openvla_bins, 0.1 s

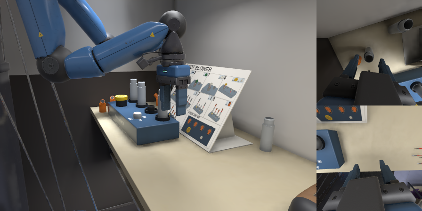R 42 8 652, 2 97 23, 55 18 -82, 60. L 58 -125 1304, 14 96 23, -5 24 -97, 60. Base. Camera 330, 1 -97 -24

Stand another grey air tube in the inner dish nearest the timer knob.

128 128 128 128 128 128 164 128 132 129 128 128 128 163 128 128 128
